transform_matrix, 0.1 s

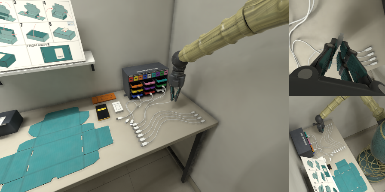R 788 -159 91, -1 -1 -100, -36 -93 1, 11. Base. Camera 138 4 531, 83 3 -56, 3 -100 0
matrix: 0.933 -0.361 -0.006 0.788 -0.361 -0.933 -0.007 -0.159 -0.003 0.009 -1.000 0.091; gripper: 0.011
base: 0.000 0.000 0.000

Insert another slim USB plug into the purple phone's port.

matrix: 1.000 -0.029 -0.005 0.800 -0.029 -1.000 0.000 -0.124 -0.005 0.000 -1.000 0.099; gripper: 0.000
